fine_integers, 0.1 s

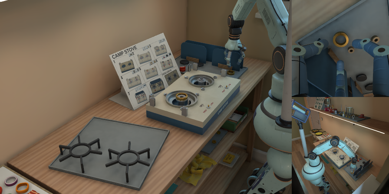R 382 -398 899, 0 0 -100, 86 50 0, 56, tips 0 -36 146, 31 18 146, -31 18 147. Base. Camera -259 1364 1714, 51 -71 -49, -82 -57 -4
38178,-39812,89850,-15639,-27212,-12,5563,0,-3575,14641,3071,1779,14623,-3131,1817,14669,0,0,0

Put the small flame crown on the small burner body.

38192,-39742,89552,-15662,-27250,-29,5535,0,-3531,14643,3076,1738,14625,-3041,1857,14669,0,13,0
